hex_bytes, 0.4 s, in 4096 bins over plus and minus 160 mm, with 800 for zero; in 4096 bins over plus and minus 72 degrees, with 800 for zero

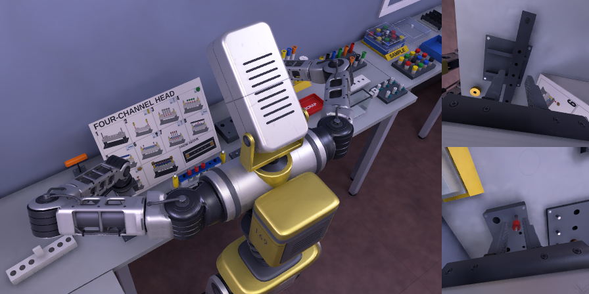R 181 1138 1162, 0 100 0, 56 0 -83, 27. L -268 1148 715, 0 100 0, -56 0 83, 38. Base. Camera 1216, 2 76 65, 100 -3 0

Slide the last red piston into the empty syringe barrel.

800800800800800800FFF800800800800800800A77800800800
